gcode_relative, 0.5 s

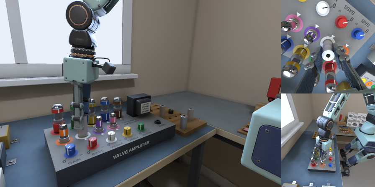R 472 271 107, 3 6 -100, -76 65 1, 27. Base. Camera 51 382 297, 76 -60 -24, -61 -79 5

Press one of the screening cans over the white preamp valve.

G91 G1 X-0.6 Y-0.3 Z-0.8 A-0.2 B0.4 C-2.0 S14.3
